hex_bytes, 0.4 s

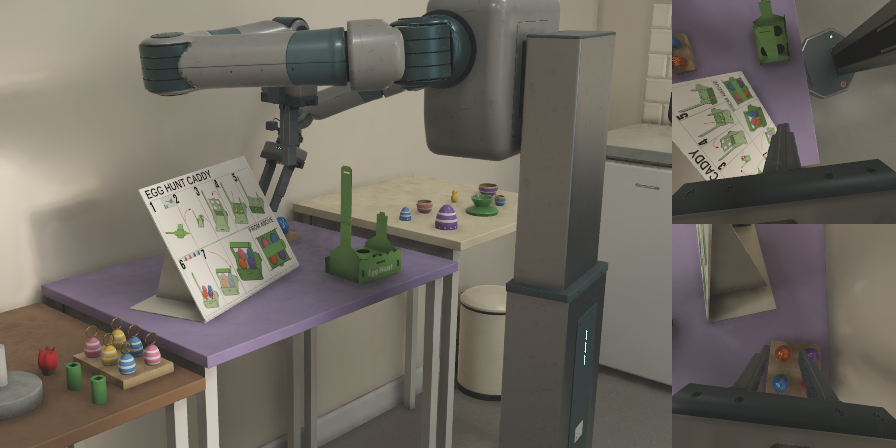R -183 553 2258, -33 89 -31, -69 0 73, 54. L -97 350 1831, 0 100 0, 70 0 -72, 0. Base. Camera 661, 0 26 97, 100 0 0

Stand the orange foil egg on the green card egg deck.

7148189D7800800800941800800800800800800FFF800800800
